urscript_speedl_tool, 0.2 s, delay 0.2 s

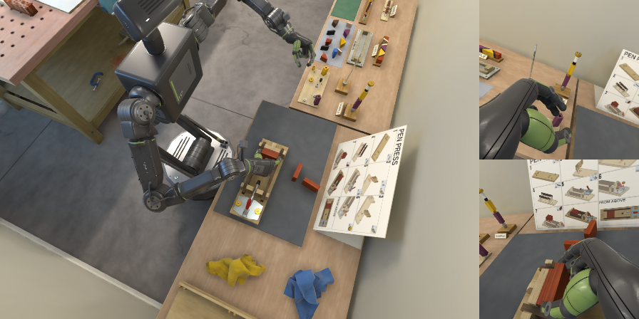R 107 927 424, 31 62 72, 91 1 -41, 45, tips 15 5 125, 15 85 126, 6 45 63, -10 42 56, -22 42 51. L 265 820 810, 11 58 -80, -99 0 -14, 27, tips 15 -26 124, 24 -68 125, 7 -68 125, -10 -40 66, -21 -39 59. Base. Camera 1030, -2 92 40, 100 2 0

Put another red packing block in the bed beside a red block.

speedl(in_tool([-0.038, -0.004, 0.035, 0.03, -0.04, -0.03]), a=5) # right
rq_move(176) # right
set_thumb([0.000, 0.000, 0.000]) # right
set_index([0.000, 0.000, 0.000]) # right
set_middle([0.000, 0.000, 0.000]) # right
set_ring([0.000, 0.000, 0.000]) # right
set_little([0.000, 0.000, 0.000]) # right
speedl(in_tool([0.000, 0.000, 0.000, 0.00, 0.00, 0.00]), a=5) # left
rq_move(183) # left
set_thumb([0.000, 0.000, 0.000]) # left
set_index([0.000, 0.000, 0.000]) # left
set_middle([0.000, 0.000, 0.000]) # left
set_ring([0.000, 0.000, 0.000]) # left
set_little([0.000, 0.000, 0.000]) # left
set_base([0.000, 0.000, 0.00])
